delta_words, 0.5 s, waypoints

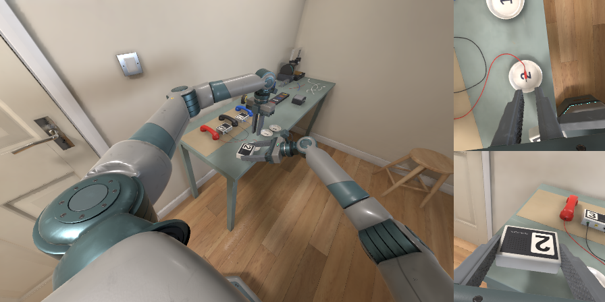R 98 497 536, -81 43 39, 43 -2 90, 89. L 153 463 651, 0 100 -2, 74 -1 -68, 19. Camera 1367, 0 68 73, 100 0 0

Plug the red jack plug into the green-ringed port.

R right 0 tipaway 0 close 10 L right 8 down 64 away 16 tipaway 1 cw 2
